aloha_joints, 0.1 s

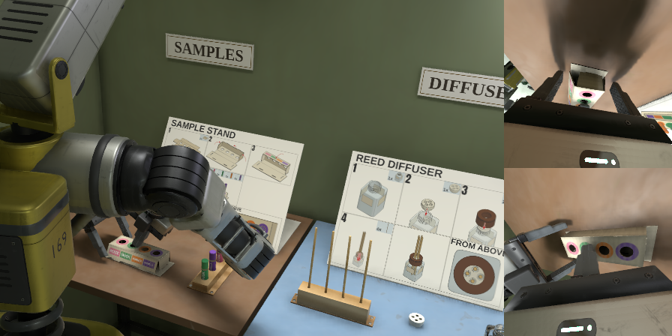R joints 34 23 -51 95 50 -74 68, 446 -21 50, 15 44 -88, -29 -84 -47, 0. L joints 75 23 -109 71 -66 51 -74, 461 46 26, -15 -43 -89, 94 -33 0, 88. Torso joints 473. Base. Camera -652 -402 782, 91 8 -41, 11 -99 5
[1.314, 0.402, -1.909, 1.241, -1.155, 0.889, -1.288, 0.80, 0.596, 0.394, -0.894, 1.654, 0.880, -1.286, 1.188, 0.00, 0.473, 0.000, 0.000, 0.000]

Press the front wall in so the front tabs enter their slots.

[1.255, 0.393, -1.854, 1.202, -1.099, 0.885, -1.366, 0.80, 0.591, 0.390, -0.897, 1.639, 0.877, -1.273, 1.178, 0.00, 0.473, 0.000, 0.000, 0.000]
